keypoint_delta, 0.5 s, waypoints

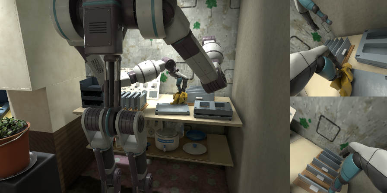R 452 235 1553, 0 100 0, 26 0 96, 119, tips 21 -14 152, 30 130 154, 6 130 155. L 267 374 1466, 1 100 0, -84 1 -54, 0, tips 21 -47 153, 31 -64 155, 6 -62 153. Base. Camera 1253, -1 27 96, 100 3 0

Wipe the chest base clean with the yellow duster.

R499500501t500500500i500500500 L514560477500500498500500498t505463482i496525488m501508495 B501501500
